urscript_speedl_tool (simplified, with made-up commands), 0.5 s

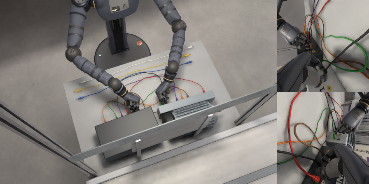R -55 1628 544, 3 74 -68, 96 15 21, 0, tips 13 35 125, 16 55 126, 7 45 65, -10 43 58, -22 41 52. L 141 1632 603, 32 67 -68, 94 -14 31, 1, tips 12 -35 124, 16 -58 126, 7 -44 65, -10 -42 58, -22 -41 52. Base. Camera 1688, -1 93 38, 100 2 0

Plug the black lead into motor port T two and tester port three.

right: speedl(in_tool([-0.001, 0.001, 0.000, 0.00, 0.00, 0.00]), a=5)
right: rq_move(254)
right: set_thumb([0.001, 0.013, -0.004])
right: set_index([0.001, -0.013, -0.006])
right: set_middle([0.000, 0.002, -0.001])
right: set_ring([0.000, -0.001, -0.004])
right: set_little([-0.001, 0.000, -0.002])
left: speedl(in_tool([-0.002, -0.001, 0.002, 0.00, 0.00, 0.00]), a=5)
left: rq_move(255)
left: set_thumb([0.003, -0.016, -0.006])
left: set_index([0.004, 0.018, -0.008])
left: set_middle([0.000, -0.002, -0.003])
left: set_ring([0.002, 0.000, -0.002])
left: set_little([0.000, 0.000, 0.000])
set_base([0.000, 0.000, 0.000])
